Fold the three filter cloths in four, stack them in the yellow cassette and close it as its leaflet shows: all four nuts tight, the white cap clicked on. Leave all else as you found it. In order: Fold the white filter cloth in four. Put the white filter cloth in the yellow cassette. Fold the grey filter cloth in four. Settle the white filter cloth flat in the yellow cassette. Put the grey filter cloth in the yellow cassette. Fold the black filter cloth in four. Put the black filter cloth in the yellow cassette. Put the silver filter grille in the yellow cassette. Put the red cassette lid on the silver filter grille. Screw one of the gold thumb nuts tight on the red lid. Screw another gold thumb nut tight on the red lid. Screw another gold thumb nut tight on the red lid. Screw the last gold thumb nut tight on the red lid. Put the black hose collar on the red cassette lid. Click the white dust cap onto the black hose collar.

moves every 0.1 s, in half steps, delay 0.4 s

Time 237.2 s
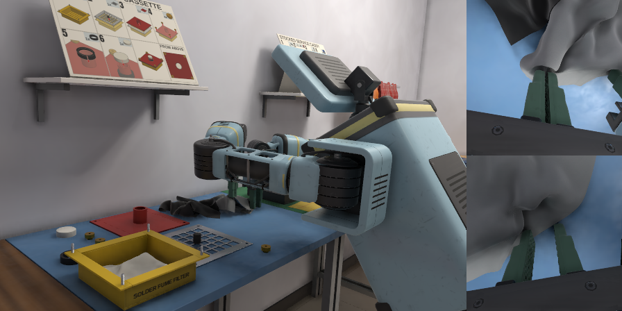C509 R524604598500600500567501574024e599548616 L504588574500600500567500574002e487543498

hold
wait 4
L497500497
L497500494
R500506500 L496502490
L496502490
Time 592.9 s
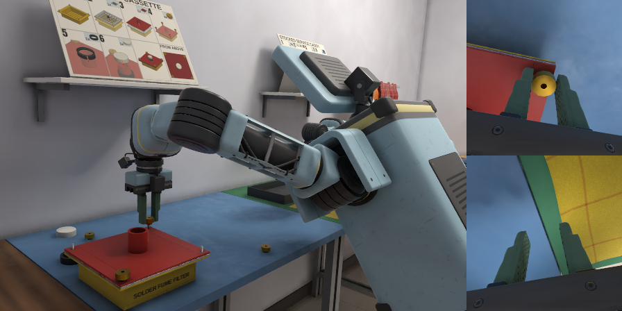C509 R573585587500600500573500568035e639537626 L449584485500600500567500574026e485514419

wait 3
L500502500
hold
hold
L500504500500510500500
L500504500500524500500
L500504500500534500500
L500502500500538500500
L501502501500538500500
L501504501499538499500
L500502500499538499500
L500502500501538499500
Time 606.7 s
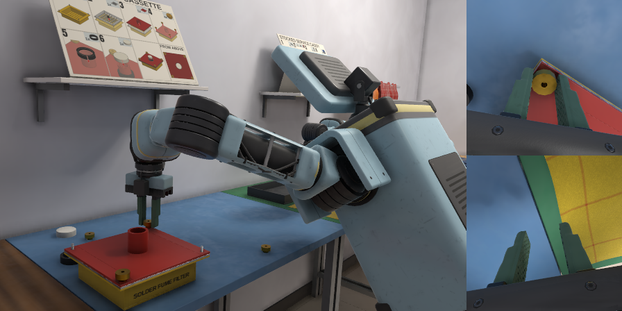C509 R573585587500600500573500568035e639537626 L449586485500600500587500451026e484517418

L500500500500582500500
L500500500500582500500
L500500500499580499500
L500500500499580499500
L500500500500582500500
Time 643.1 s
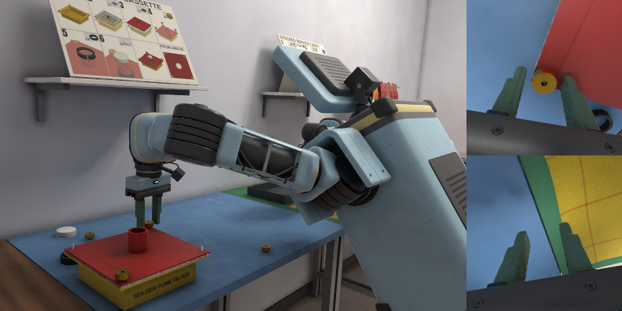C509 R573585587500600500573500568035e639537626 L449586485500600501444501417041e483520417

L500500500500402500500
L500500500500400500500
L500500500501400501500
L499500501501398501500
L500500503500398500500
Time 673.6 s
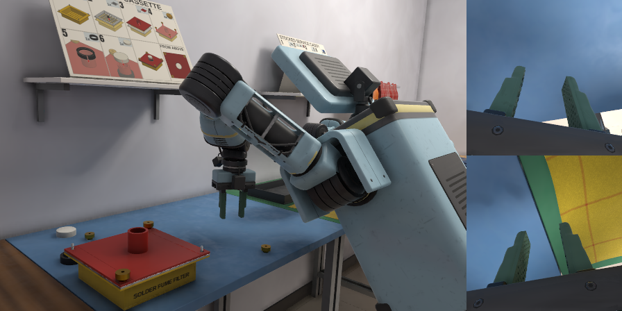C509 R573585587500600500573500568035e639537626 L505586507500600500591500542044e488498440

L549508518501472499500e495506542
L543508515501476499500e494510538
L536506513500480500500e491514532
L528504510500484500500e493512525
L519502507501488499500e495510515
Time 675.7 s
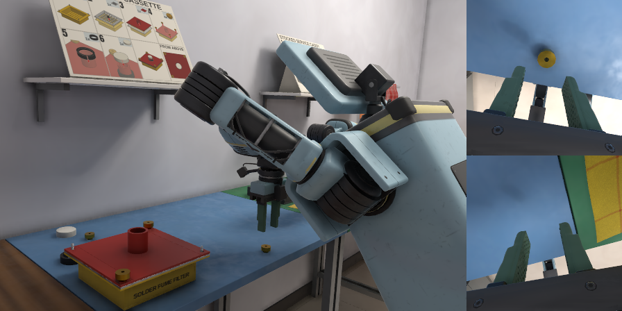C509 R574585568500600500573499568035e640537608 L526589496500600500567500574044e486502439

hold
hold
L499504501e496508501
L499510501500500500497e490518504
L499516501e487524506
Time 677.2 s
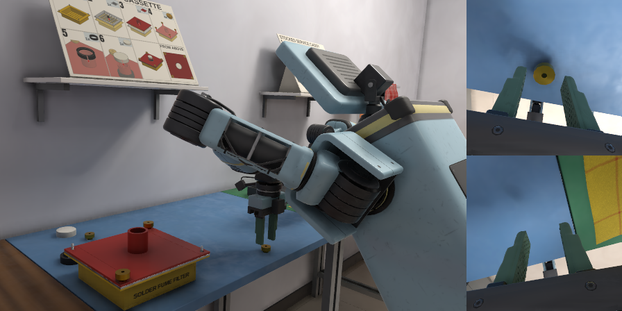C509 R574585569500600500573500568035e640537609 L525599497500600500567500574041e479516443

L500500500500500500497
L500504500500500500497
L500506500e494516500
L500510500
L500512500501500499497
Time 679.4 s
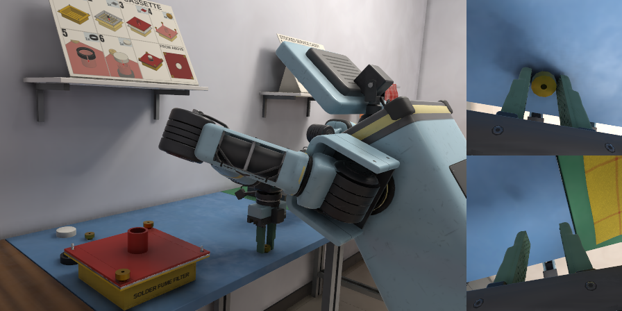C509 R574585569500600500573500568035e640537609 L525605497500600500568500573030e477523444

hold
hold
hold
hold
L499488499
L499476499
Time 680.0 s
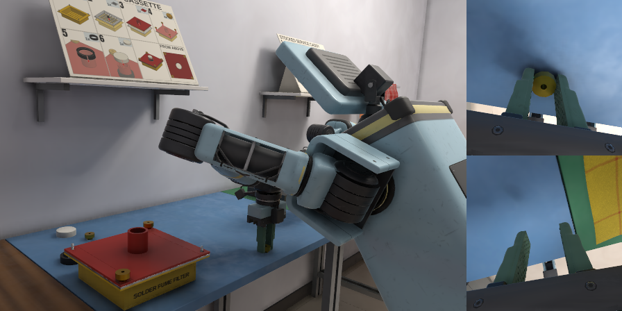C509 R574585569500600500573500568035e640537609 L525605497500600500568500573025e477523444

L497464497500498500500
L495456494
L481452482
L469454469e498496432
L460458458
L454460455500500500500
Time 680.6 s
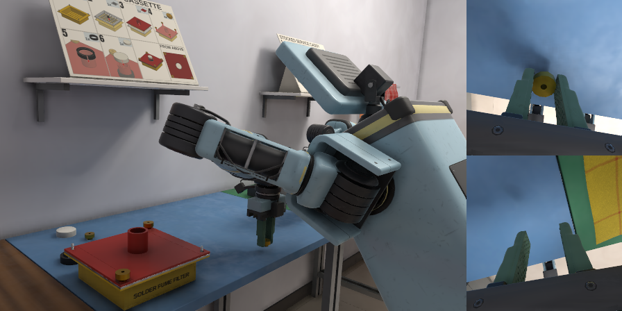C509 R574585569500600500573500568035e640537609 L524598497500600500567500574025e478519440

L453462454
L453462454
L451464452
L453466451
L453472448e518530427
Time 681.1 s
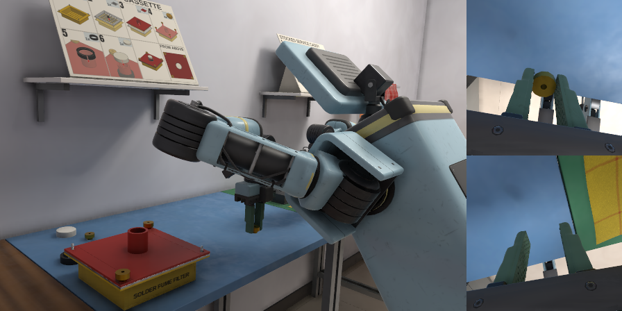C509 R574585569500600500573500568035e640537609 L514586486500600500567500574025e479519419

L453478448e518538430
L452486444
L452490441
L453492440
L455494441
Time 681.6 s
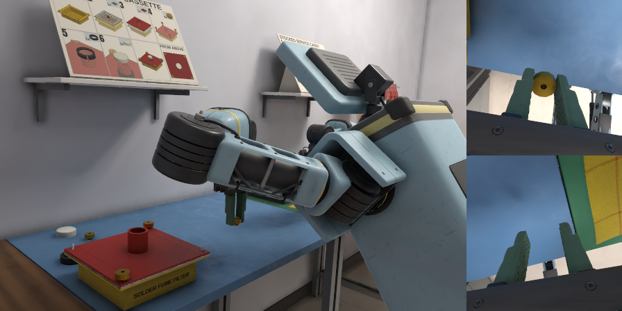C509 R574585569500600500573500568035e640537609 L501578472500600500567500574025e483526398

L460496450
L465496459
L475496469
L483496478
L491498487
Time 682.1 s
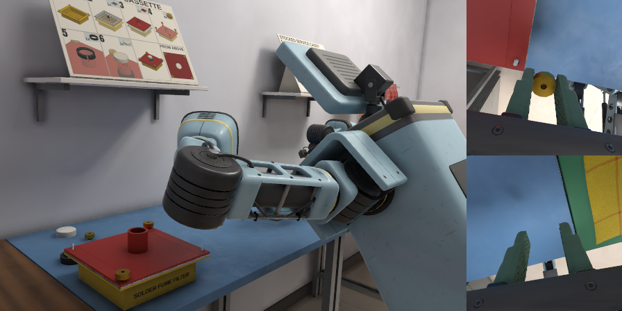C509 R574585569500600500573500568035e640537609 L489576457500600501567499574025e491537382

hold
hold
hold
hold
hold
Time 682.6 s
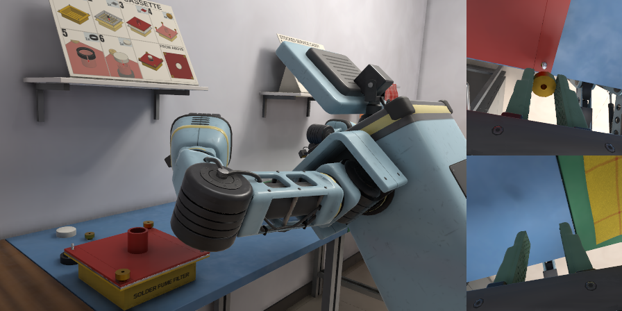C509 R574585569500600500573500568035e640537609 L485576452500600500567500574025e493540378

L501502501
L501506501
L501508501
L500510500
L501512501
L503512500
L503510500
L500510500
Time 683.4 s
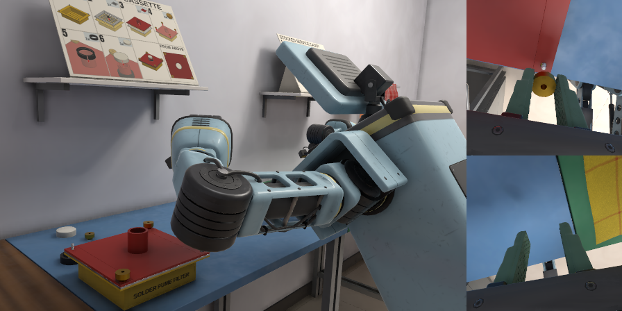C509 R574585569500600500573500568035e640537609 L485577452500600500567500574025e493541378

L500512500
L500512500
L500510500
L500508500
L500506500
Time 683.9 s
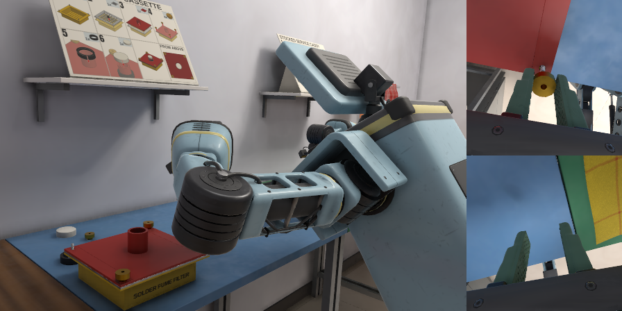C509 R574585569500600500573500568035e640537609 L485580452500600500567500574025e494542378

L500504500
hold
hold
hold
hold
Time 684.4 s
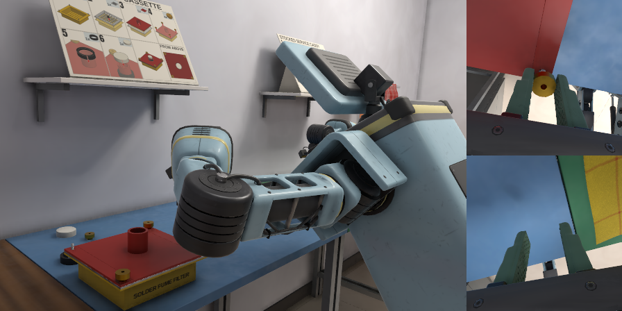C509 R574585569500600500573500568035e640537609 L485582452500600500567500574025e494542377

hold
L500500500
L501502499
hold
L500502500
L500504500
hold
L500502500
L500502500
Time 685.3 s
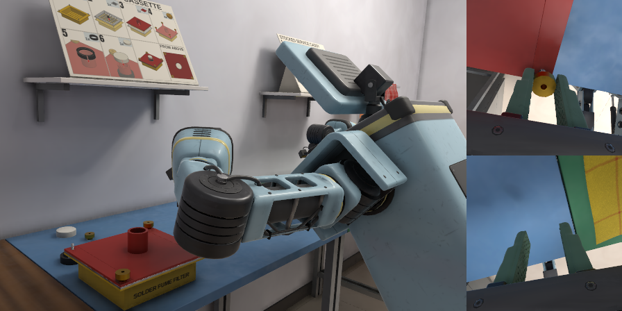C509 R574585569500600500573500568035e640537609 L485583452500600500567500574025e494543377

L500504500
L500504500
L500504500
hold
L500504500
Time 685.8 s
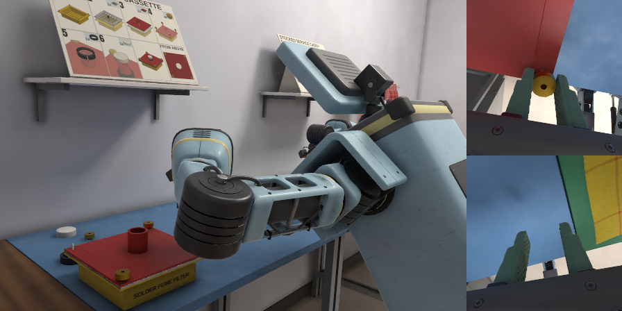C509 R574585569500600500573500568035e640537609 L485584452500600500567500574025e494543377

hold
L500500500
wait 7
L499502499
hold
L499504499500506500500
L500502500500520500500
L500502500499532499500
L500500500499536499500
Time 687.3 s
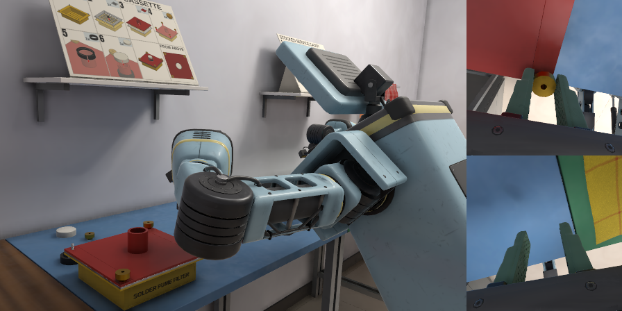C509 R574585569500600500573500568035e640537609 L485584452500600500567500574025e494543377

L500502500500538500500
L500502500501538501500
L500502500500538500500
L500502500500536500500
L500502500500536500500
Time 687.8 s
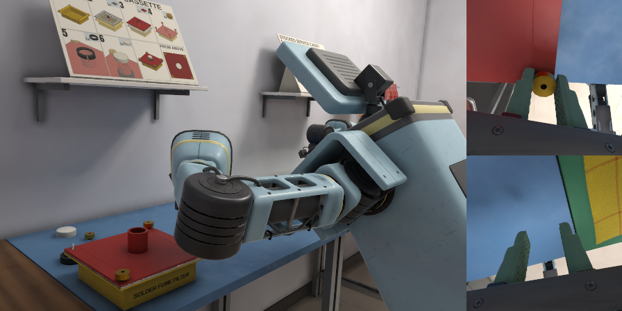C509 R574585569500600500573500568035e640537609 L485585452500600500583500556025e494543377

L501502499500536500500
L501502499500538500500
L500504500500538500500
L499502499499536499500
L499502499499536499500
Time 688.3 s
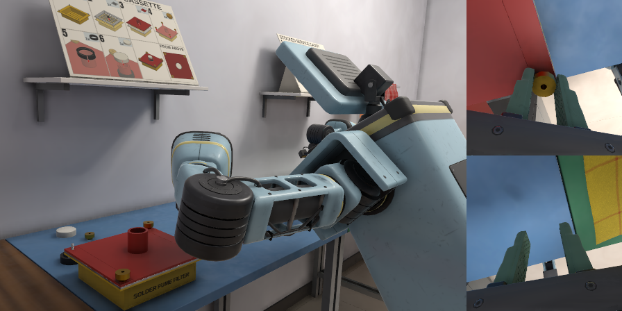C509 R574585569500600500573500568035e640537609 L485585452500600500597500525025e494543377

L499500499500536500500
L499502499500538500500
L499504499500532500500
L497504500500516500500
hold
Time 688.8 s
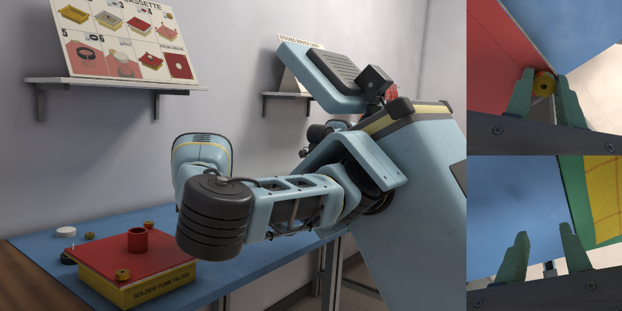C509 R574585569500600500573500568035e640537609 L485586452500600500599500490025e494543377

L497504500500500500500
hold
hold
L497502500500498500506
hold
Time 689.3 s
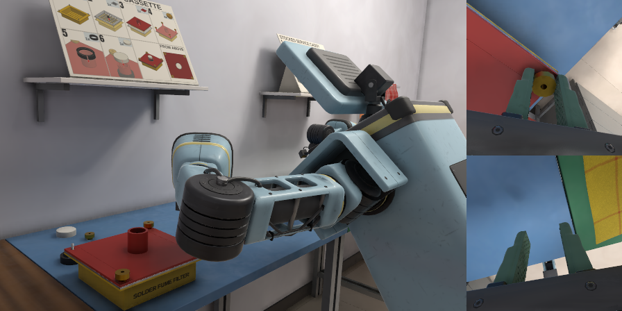C509 R574585569500600500573500568035e640537609 L486586452500600500596500472025e494543377

hold
hold
L497504500
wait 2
L497504500500504500500
L497504500500516500500
L497504500500526500500
L497504500500530500500
L497504500500530500500
L497504500500530500500
L496504498500530500500
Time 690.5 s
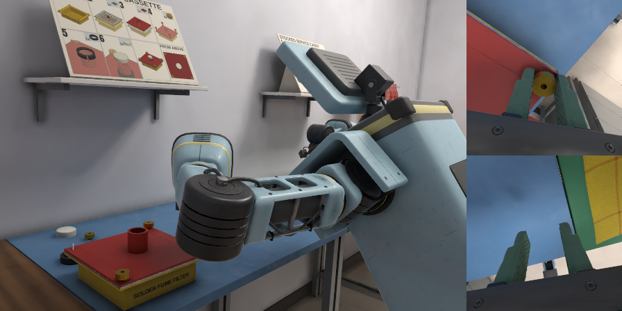C509 R574585569500600500573500568035e640537609 L486586452500600500592500461025e494543377

L496504498500530500500
L497504500500530500500
L497504500500532500500
L497504500500532500500
L497504500500530500500
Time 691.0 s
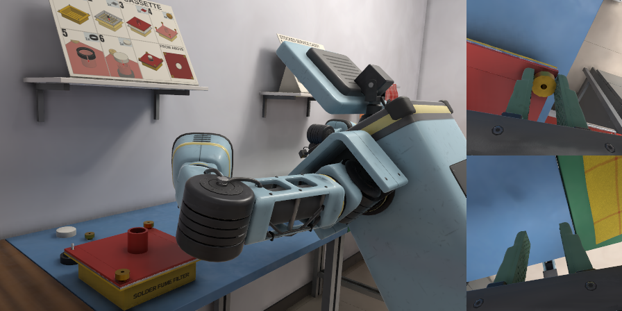C509 R574585569500600500573500568035e640537609 L486586452501600500577500437025e494544377

L496504498500530500500
L496504498500530500500
L497504500500530500500
L497504500500530500500
L497504500500530500500
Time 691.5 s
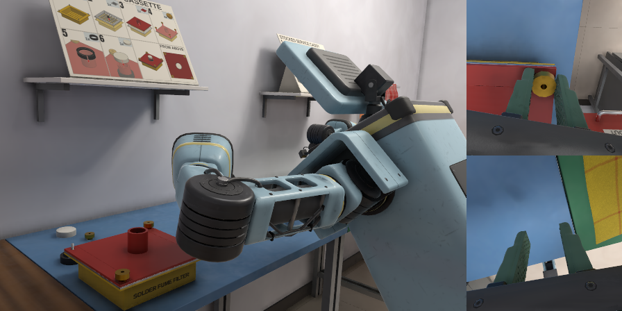C509 R574585569500600500573500568035e640537609 L486586452501600500556500417025e495544376

L497504500500532500500
L497504500500526500500
L497504500500514500500
hold
hold
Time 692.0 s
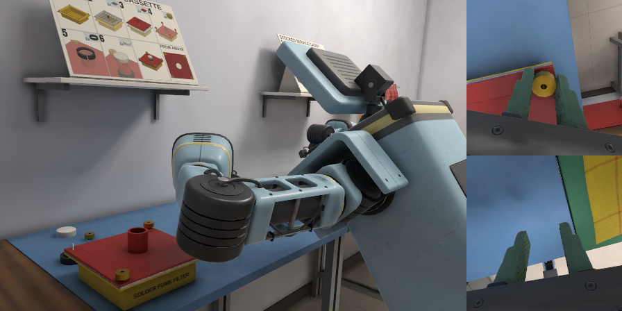C509 R574585569500600500573500568035e640537609 L486586452501600500530500405025e495544376

L497504500500500500500
L497504500500522500500
L496504498500552500500
L497504497500568500500
L497504497500572500500
L497504500500572500500
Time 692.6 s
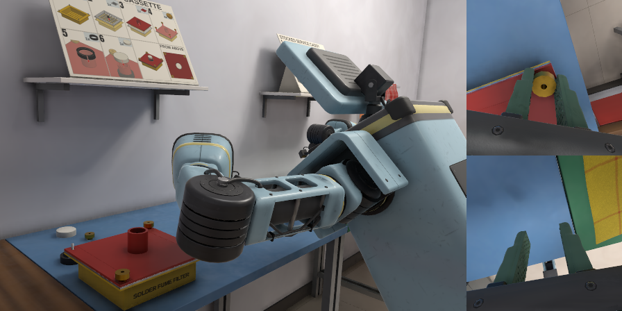C509 R574585569500600500573500568035e640537609 L486586452501600500521500402025e495544376

L497504500500572500500
L497504500500574500500
L497504500500574500500
L497504500500572500500
L497504500500548500500
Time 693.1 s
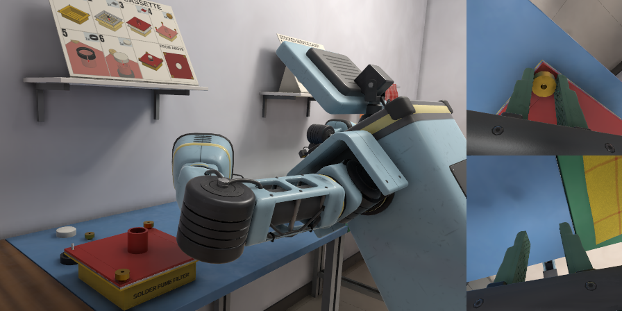C509 R574585569500600500573500568035e640537609 L486586451500600500459500409025e495544376

L497504500500520500500
hold
hold
L500500500500500500514
hold
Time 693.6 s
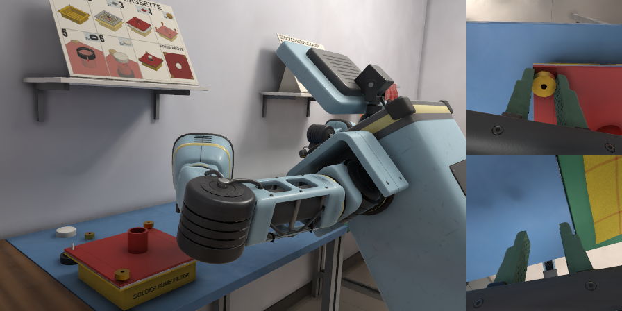C509 R574585569500600500573500568035e640537609 L486586451500600500417500444025e495544376

hold
hold
L500500500
hold
hold
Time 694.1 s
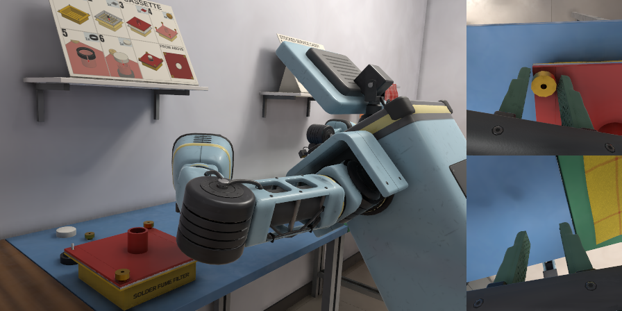C509 R574585569500600500573500568035e640537609 L486586451500600500416500445039e495544376

L500500500500484500500
L499500501500446500500
L499500501500414500500
L499500501500402500500
L500500500500400500500
L500500500500398500500
L500500500499398501500
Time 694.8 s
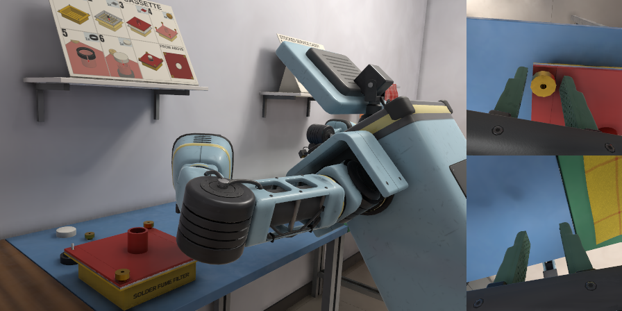C509 R574585569500600500573500568035e640537609 L485586451500600500434500425039e495544376

L500500500499398501500
L500500500500400500500
L499500501500400500500
L499500501500398500500
L501500501500398500500
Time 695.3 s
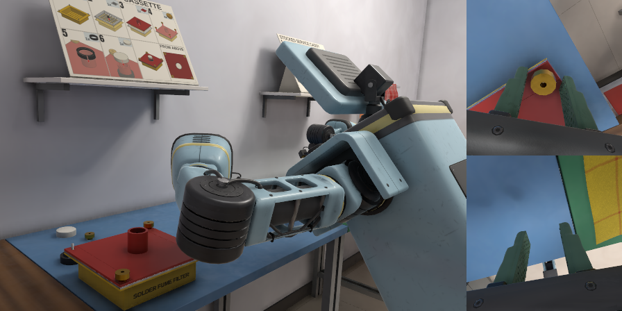C509 R574585569500600500573500568035e640537609 L485586451500600499520499402039e495544376

L501500501501398501500
L500500500499400501500
L500500500500400500500
L500500500500398500500
L501500499500398500500
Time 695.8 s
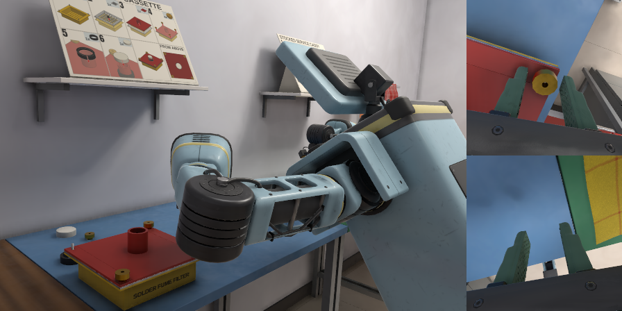C509 R574585569500600500573500568035e640537609 L485586452501600500591499458039e495544376

L501500499500422500500
L500500500500462500500
hold
hold
L500500500500500500500
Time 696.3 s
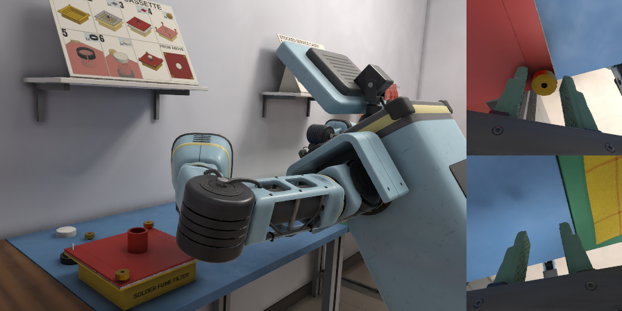C509 R574585569500600500573500568035e640537609 L486586451500600500588500547039e495544376

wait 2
L500500500500500500496
hold
L500500500500500500496
L500500500500500500496
hold
L500500500500500500496
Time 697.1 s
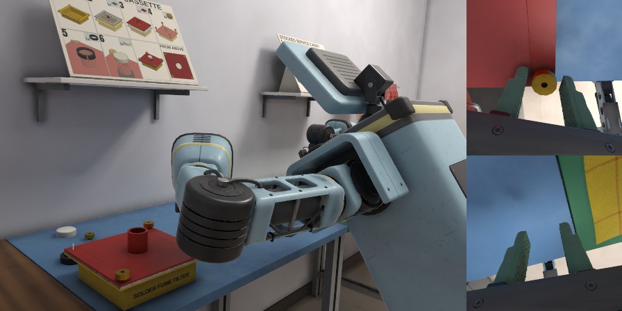C509 R574585569500600500573500568035e640537609 L485586452500600500583500555035e495544376

hold
L500500500500500500496
hold
L500500500500500500496
hold
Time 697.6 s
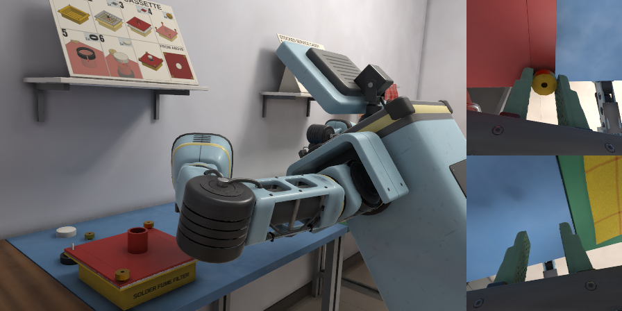C509 R574585569500600500573500568035e640537609 L485586452500600500583500555027e495544376

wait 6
L500500500500518500500
L500500500500550500500
L500500500500572500500
L500500500500580500500
L501500499500580500500
L501500499500580500500
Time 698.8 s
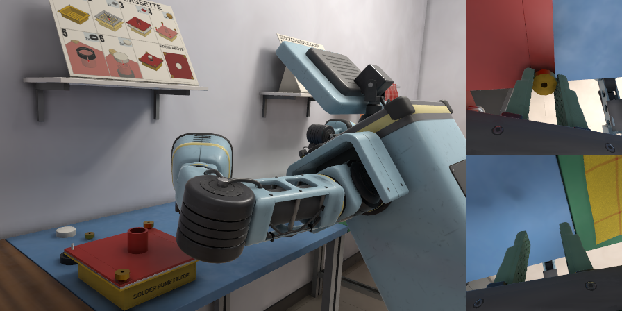C509 R574585569500600500573500568035e640537609 L486586452500600500591500541025e495544376

L501500499499582499500
L501500499499582499500
L500500500500580500500
L500500500500580500500
L500500500499582499500
